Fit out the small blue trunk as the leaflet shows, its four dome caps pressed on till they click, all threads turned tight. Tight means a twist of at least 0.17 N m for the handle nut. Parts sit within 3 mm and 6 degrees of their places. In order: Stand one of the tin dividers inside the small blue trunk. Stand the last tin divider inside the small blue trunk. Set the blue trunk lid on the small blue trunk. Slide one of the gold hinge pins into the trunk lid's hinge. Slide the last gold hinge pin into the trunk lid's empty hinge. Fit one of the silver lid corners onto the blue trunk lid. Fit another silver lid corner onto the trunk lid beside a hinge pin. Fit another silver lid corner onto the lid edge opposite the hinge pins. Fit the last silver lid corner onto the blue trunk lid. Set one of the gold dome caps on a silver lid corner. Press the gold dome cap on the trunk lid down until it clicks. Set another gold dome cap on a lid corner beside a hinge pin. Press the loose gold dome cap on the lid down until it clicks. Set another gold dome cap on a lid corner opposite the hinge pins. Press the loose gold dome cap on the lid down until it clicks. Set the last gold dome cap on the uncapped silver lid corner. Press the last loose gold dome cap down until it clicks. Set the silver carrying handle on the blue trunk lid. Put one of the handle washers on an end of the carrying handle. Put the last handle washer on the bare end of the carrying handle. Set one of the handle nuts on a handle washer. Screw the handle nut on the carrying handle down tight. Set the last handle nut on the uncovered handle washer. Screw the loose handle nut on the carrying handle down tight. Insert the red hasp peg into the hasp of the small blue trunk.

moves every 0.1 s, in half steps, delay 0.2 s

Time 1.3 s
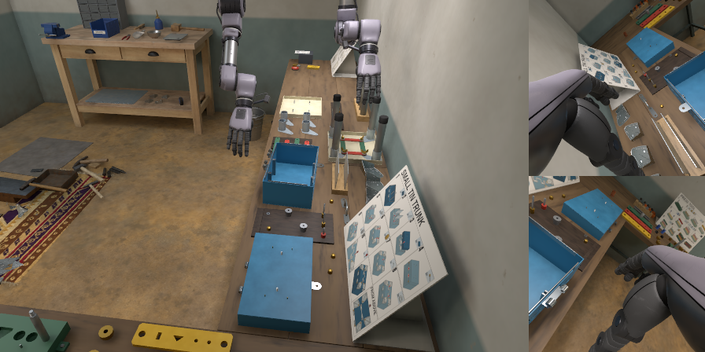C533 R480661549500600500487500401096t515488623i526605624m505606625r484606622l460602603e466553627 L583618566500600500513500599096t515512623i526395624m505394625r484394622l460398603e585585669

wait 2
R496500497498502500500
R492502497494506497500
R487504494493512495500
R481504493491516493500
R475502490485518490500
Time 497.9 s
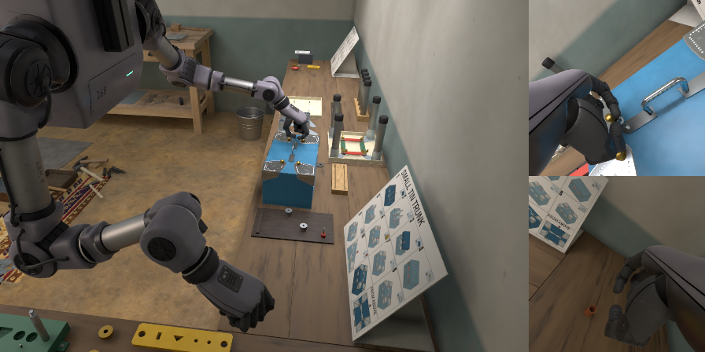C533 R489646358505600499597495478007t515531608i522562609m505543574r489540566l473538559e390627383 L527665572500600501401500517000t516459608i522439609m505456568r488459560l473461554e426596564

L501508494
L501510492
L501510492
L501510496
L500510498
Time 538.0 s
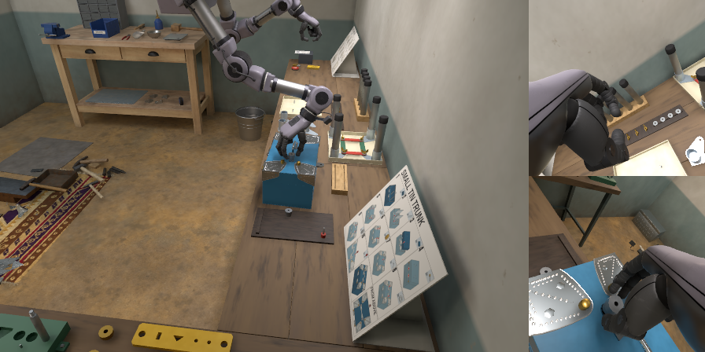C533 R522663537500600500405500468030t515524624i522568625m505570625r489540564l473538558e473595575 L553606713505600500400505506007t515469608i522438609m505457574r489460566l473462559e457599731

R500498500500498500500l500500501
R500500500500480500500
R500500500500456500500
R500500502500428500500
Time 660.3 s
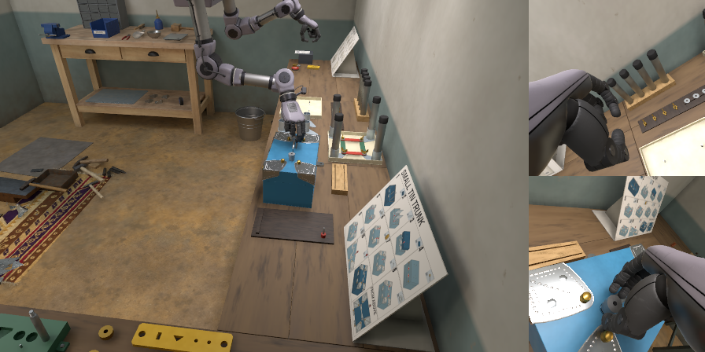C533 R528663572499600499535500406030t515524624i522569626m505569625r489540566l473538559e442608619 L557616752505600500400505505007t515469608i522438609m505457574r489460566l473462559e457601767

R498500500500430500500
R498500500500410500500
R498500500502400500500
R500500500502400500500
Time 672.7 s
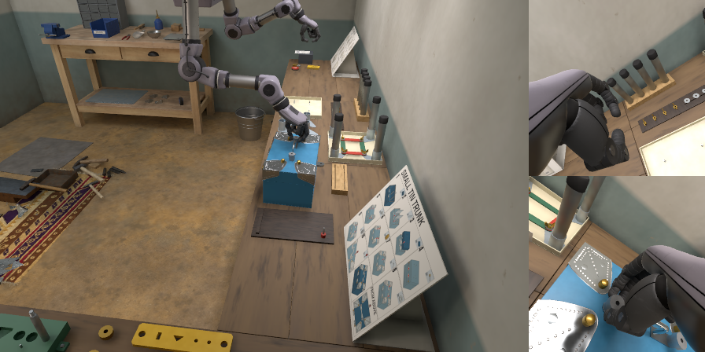C533 R528664572500600499597500474016t514530624i522560624m505561624r488543556l472540551e428606602 L557616752505600500400505505007t515469608i522438609m505457574r489460566l473462559e457601767

R504498497500512500500
R504498497500522500500
R504500497498526500500
R501500496498524500500t501526489m500485493
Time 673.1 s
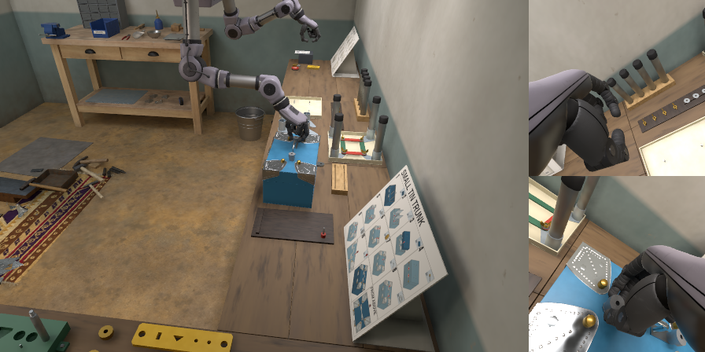C533 R529664572500600499594500467011t521534623i522559624m505562624r488543556l472540551e429606604 L557616753505600500400505505007t515469608i522438609m505457574r489460566l473462559e457601767

R501498496498516500500t498526489i499490496m500483492
Rt494515493i499491497m500487494
R492502499500502500500t494510496m500490496
Rt495508497i499489497m500494498
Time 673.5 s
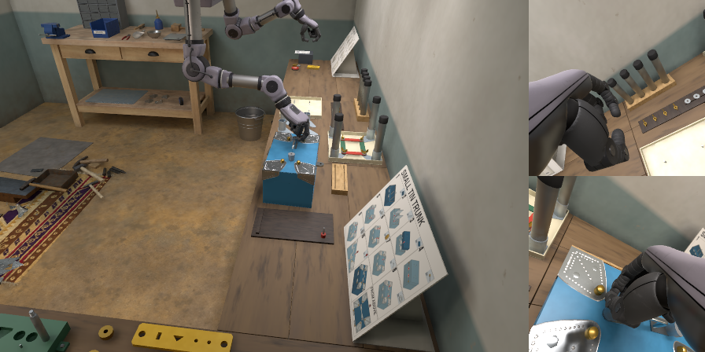C533 R530663572500600498590499456000t524551617i521558624m505554622r488543556l472540551e430607607 L558616752505600500400505505007t515469608i522438609m505457574r489460566l473462559e457601767

Rt495506499i499489497
Rt496503500i499490497m500498500
Rt496499501i499492498m500499501
R494502501t495495503i499493499m500501502r500500499l500500499
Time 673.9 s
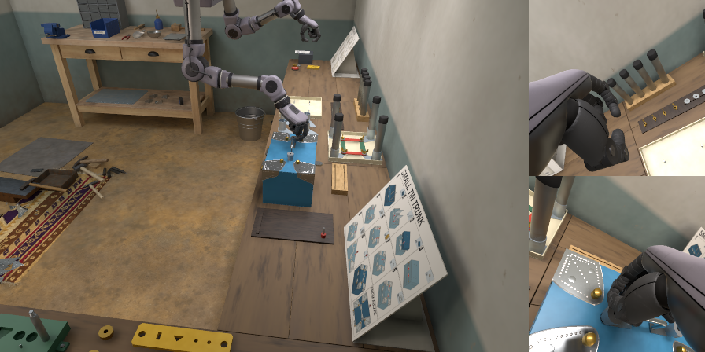C533 R530663572501600498590499456000t521551619i522559625m505551622r488543556l472540551e430607607 L557616752505600500400505505007t515469608i522438609m505457574r489460566l473462559e457601767

R494492501t495492503i500494499m500502502
R494480499t495492503r500500501l500500501
R494474499t495490503i500497499m500504501r500499503l500499502
R498472500t497489504i500501500m500505502r500498508l500498506
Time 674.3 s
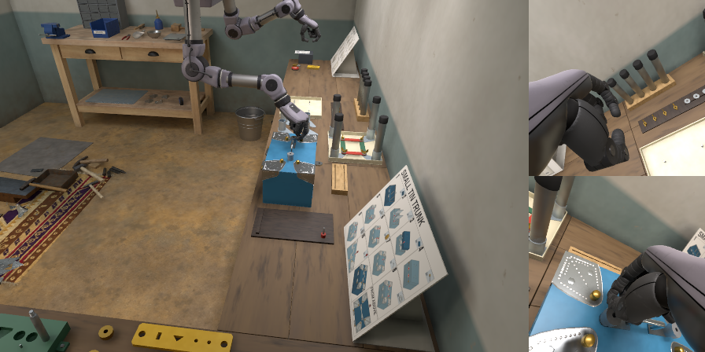C533 R529661572500600498590499455000t518547621i521557626m505553624r488543556l472540551e429607607 L557616752505600500400505505007t515469608i522438609m505457574r489460566l473462559e457601767

R502470500t499492502m500505501l500499506
R500472500r500499506l500499505
R500482500r500499504l500499504
R500494500
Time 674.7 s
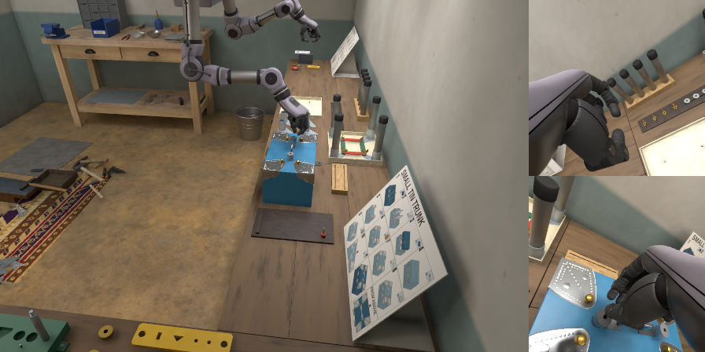C533 R529655572500600498590499455007t515536624i521558626m505558625r489541564l473538557e429606605 L557616752505600500400505505007t515469608i522438609m505457574r489460566l473462559e457601767

hold
hold
R500490500500494500500t500497500i500504500m500503500
R502480500500488500500t500493500i501507500m500507500
R500486498500474500500t500490500i501510500m500510500
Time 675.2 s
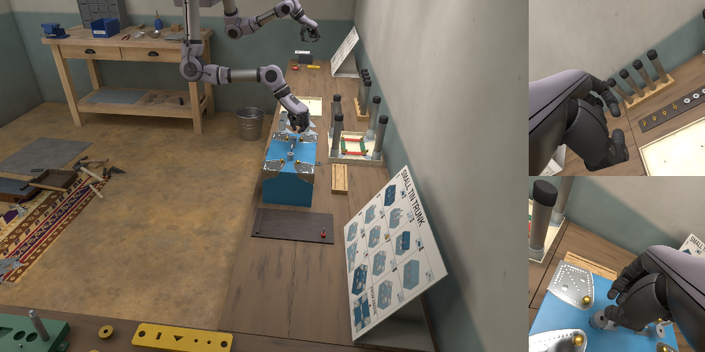C533 R529654572500600498590499456008t515535624i521558626m505558625r489540566l473537560e428606604 L557616752505600500400505505007t515469608i522438609m505457574r489460566l473462559e457601767

R496500501502462500500t500490500i501510500m500510500
R492506501502456502500
R492506501502452502500
R494506501502452500500
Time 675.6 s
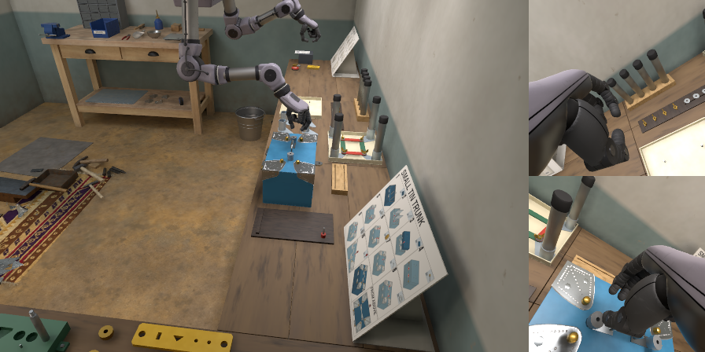C533 R528652572500600499597500477030t515524624i523570626m505570625r489540566l473537560e426604597 L557616752505600500400505505007t515469608i522438609m505457574r489460566l473462559e457601767

R494508499502456500500
R492508499502456500500
R494506501502454500500
R494504501502462502500
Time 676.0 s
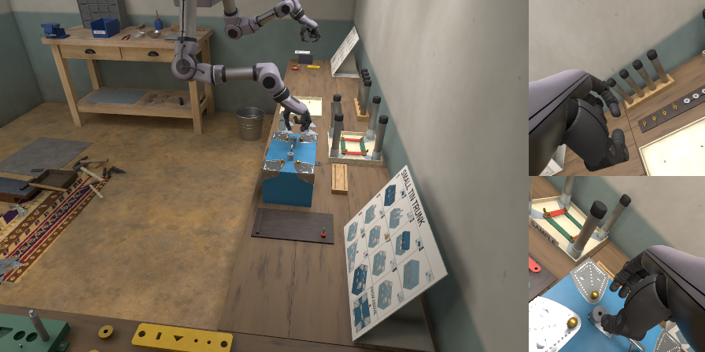C533 R527654572500600499599500511034t515523624i523572626m505571625r489540566l473537560e425600587 L557616752505600500400505505007t515469608i522438609m505457574r489460566l473462559e457601767

R496504501502476502500
R498502500500488500500
R500500498500496500500
R500500500
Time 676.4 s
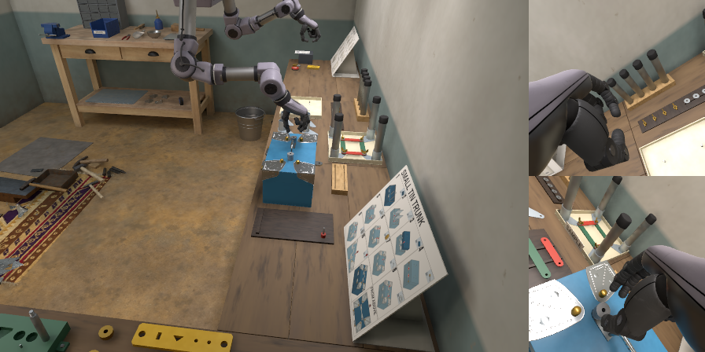C533 R526655572499600500594500535034t515523624i523572626m505571625r489540566l473537560e426598582 L557616752505600500400505505007t515469608i522438609m505457574r489460566l473462559e457601767

hold
hold
hold
R500506500500504500500
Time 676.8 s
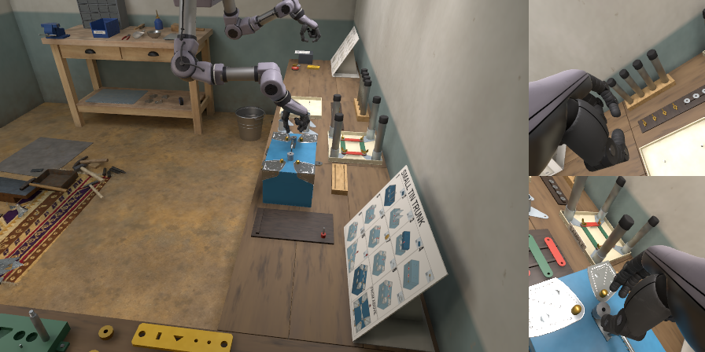C533 R526655572499600500593500536034t515523624i523572626m505571625r489540566l473537560e426598582 L557616752505600500400505505007t515469608i522438609m505457574r489460566l473462559e457601767

R500510500500510500500
R500512500500512500500
R502512500500512500500
R502512500500512500500
R502512500500510500500
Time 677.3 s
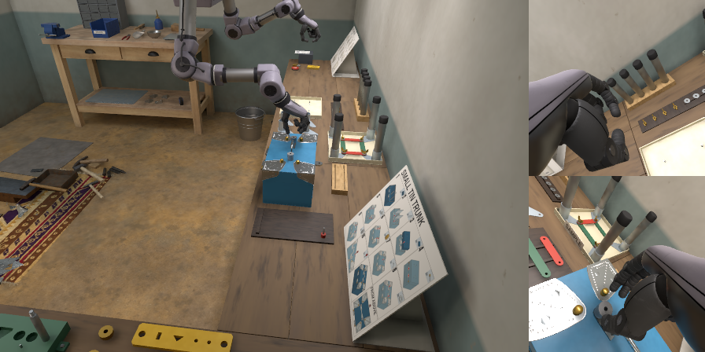C533 R526657572499600500596501529034t515523624i523572626m505571625r489540566l473537560e426599584 L557616752505600500400505505007t515469608i522438609m505457574r489460566l473462559e457601767

R500512500500510500500
R502512500500510500500
R500516500
R500516500
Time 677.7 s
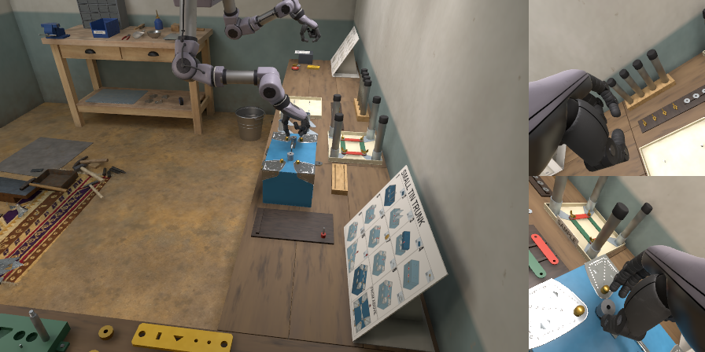C533 R526659572499600501598500521034t515523624i523572626m505571625r489540566l473537560e426600587 L557616752505600500400505505007t515469608i522438609m505457574r489460566l473462559e457601767

R500514500
R500512500
R500508500
hold
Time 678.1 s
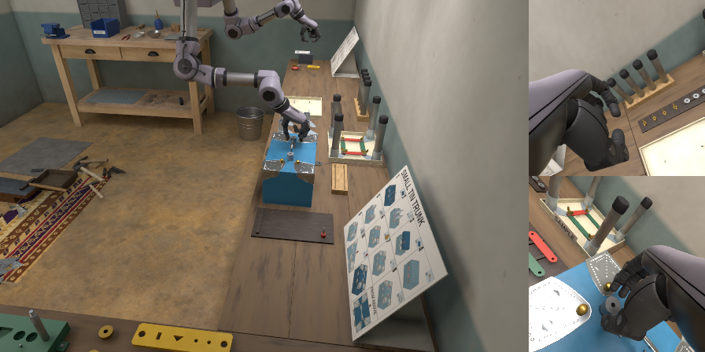C533 R526663572499600501598501520034t515523624i523572626m505571625r489540566l473537560e427601589 L557616752505600500400505505007t515469608i522438609m505457574r489460566l473462559e457601767

hold
hold
R500502500500502500500t500504500i500496500m500497500
R500504500500504500500t500507500i499492500m500493500
R500504500500504500500t500510500i499490500m500490500
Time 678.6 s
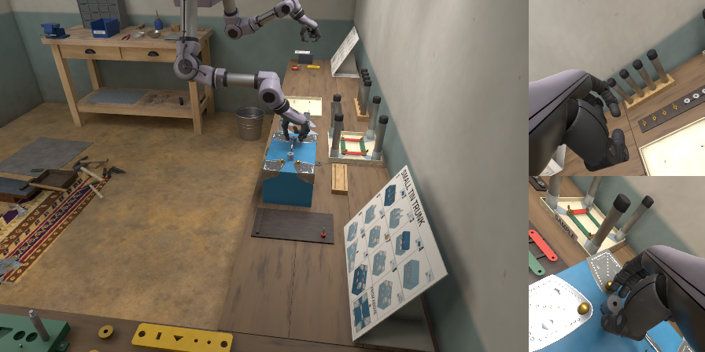C533 R526663572499600501598501519033t515523624i523571626m505571625r489540566l473537560e427601589 L557616752505600500400505505007t515469608i522438609m505457574r489460566l473462559e457601767

Rt500509500i499494500
Rt500498500i499494500m500495500
Rt500505498i500496499m500498499
Rt502518494i499491497m500493496r500500498l500500498
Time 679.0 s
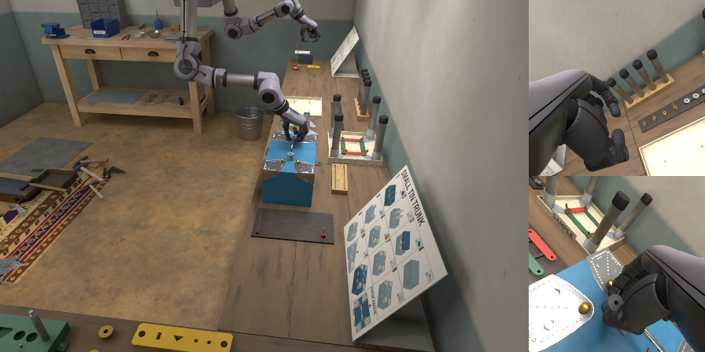C533 R526664572499600501598501518019t515528625i522562626m505562626r489540566l473537560e427601590 L557616752505600500400505505007t515469608i522438609m505457574r489460566l473462559e457601767

R500500500498502500500t503531489i499487495m500488494r500500497
R500498500498510500500t503533487i499485494m500487494r500500497l500500497
R502498500500522500500i499484494m500486494r500500497
R502498498500534498500r500500497l500500498
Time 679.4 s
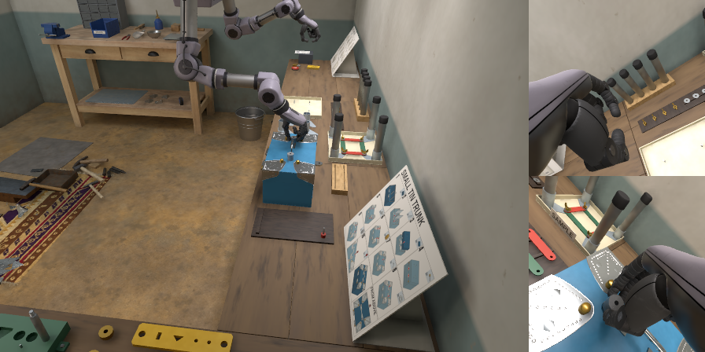C533 R526664572499600500599501515016t515530624i522561625m505561625r489540563l473537558e427602591 L557616752505600500400505505007t515469608i522438609m505457574r489460566l473462559e457601767

R504498497500542498500r500500497l500500498
R504498497500538500500t506529488i499486494r500500497l500500498
R504498497500526500500t507527489i499487495m500487494r500501497l500500498
R501498496498516500500t509526491i499488496m500488495r500501497l500501498
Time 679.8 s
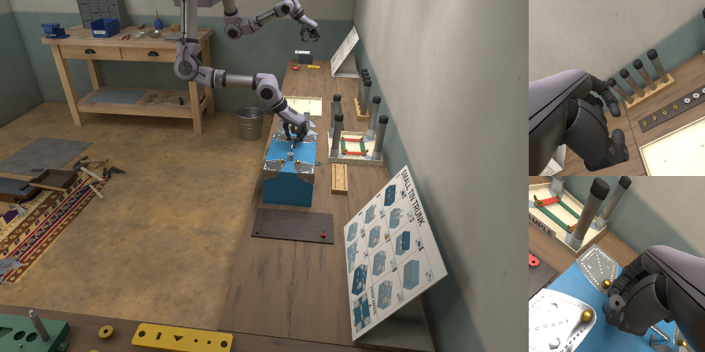C533 R526664573500600501599501488015t511530624i522560625m505561625r489540560l473537555e426604597 L557616753505600500400505505007t515469608i522438609m505457574r489460566l473462559e457601767

R501498496t509525491i499490496l500501498
Rr500501498l500501498
Rt509524492i499490496m500489495
Rr500502499l500501499
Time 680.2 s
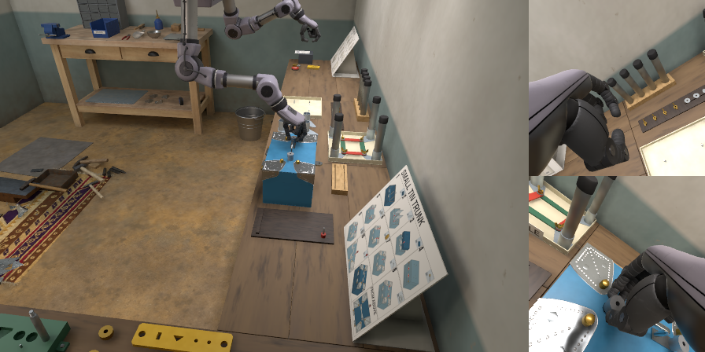C533 R526664573499600501598501481016t512530624i522560625m505561625r488542556l473539552e426605599 L557616753505600500400505505007t515469608i522438609m505457574r489460566l473462559e457601767

R501498496500506500500
R501498496500512500500
R501498496500516500500t508525491l500501499
R501498496498516500500
R501498496498510500500t509526490i499489496
